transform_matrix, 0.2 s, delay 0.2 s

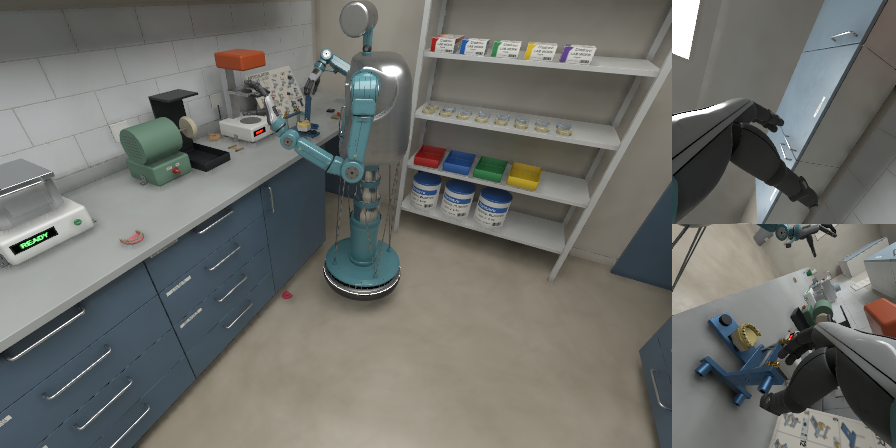R 353 -472 1093, 28 0 -96, 38 92 11, 57, tips 15 11 124, 24 83 125, 6 83 125. L 498 217 1237, 97 -6 22, 23 9 -97, 96, tips 15 12 123, 21 -106 124, 4 -106 125. Base. Camera 53 1495 1580, 6 -81 -58, -100 -8 1
right matrix: -0.883 0.379 0.277 0.353 0.395 0.919 0.004 -0.472 -0.252 0.113 -0.961 1.093; gripper: 0.057; thumb: 0.015 0.011 0.124; index: 0.024 0.083 0.125; middle: 0.006 0.083 0.125
left matrix: -0.041 0.228 0.973 0.498 -0.994 0.088 -0.062 0.217 -0.100 -0.970 0.223 1.237; gripper: 0.096; thumb: 0.015 0.012 0.123; index: 0.021 -0.106 0.124; middle: 0.004 -0.106 0.125
base: 0.000 0.000 0.000

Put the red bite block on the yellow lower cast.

right matrix: -0.889 0.364 0.280 0.362 0.378 0.926 -0.002 -0.472 -0.259 0.104 -0.960 1.064; gripper: 0.058
left matrix: -0.041 0.228 0.973 0.498 -0.994 0.086 -0.063 0.217 -0.098 -0.970 0.223 1.237
